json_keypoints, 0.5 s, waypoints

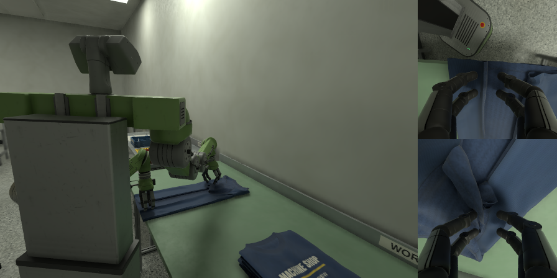R 724 -301 864, 15 -9 -98, 37 93 -3, 33, tips 18 -25 147, 18 24 146, -18 25 146, -18 -25 147. L 385 5 849, -10 -9 -99, 82 55 -14, 34, tips 18 25 146, 18 -25 146, -18 -25 146, -18 25 146. Base. Camera -600 -374 1435, 97 7 -22, 8 -100 3
{"right": {"points": [705.7, -289.9, 982.5, 713.8, -325.2, 865.1, 733.5, -276.0, 863.6], "thumb": [18.4, -24.9, 146.5], "index": [18.4, 24.2, 146.4], "middle": [-18.4, 24.9, 146.3], "ring": [-18.4, -24.6, 146.6]}, "left": {"points": [397.4, 16.7, 967.6, 407.5, 20.4, 845.1, 363.1, -9.5, 852.4], "thumb": [18.3, 25.0, 146.3], "index": [18.4, -25.0, 146.4], "middle": [-18.4, -25.3, 146.2], "ring": [-18.4, 24.8, 146.1]}, "base": [0.0, 0.0, 0.000]}

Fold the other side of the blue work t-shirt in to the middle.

{"right": {"points": [686.3, -291.3, 1064.1, 697.6, -329.6, 947.9, 722.9, -282.9, 947.1], "index": [18.4, 24.1, 146.4], "middle": [-18.4, 24.9, 146.1], "ring": [-18.4, -25.2, 146.2]}, "left": {"points": [397.0, 29.4, 1021.5, 426.2, 22.5, 902.2, 377.1, 0.7, 903.6], "thumb": [18.3, 24.8, 146.3], "index": [18.4, -24.8, 146.5], "middle": [-18.4, -24.9, 146.1], "ring": [-18.4, 25.2, 146.2]}, "base": [0.1, 0.1, 0.000]}
